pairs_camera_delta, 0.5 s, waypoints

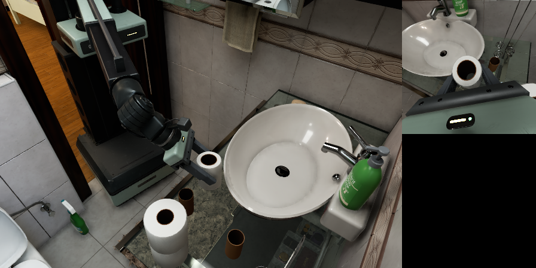R 28 97 739, 69 57 45, -11 69 -71, 61. Camera 809, 1 -72 -69

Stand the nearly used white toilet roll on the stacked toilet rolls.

position x=+1 y=-36 z=-34 rotation rx=+0.1 ry=-0.7 rz=+0.7 grip=-2
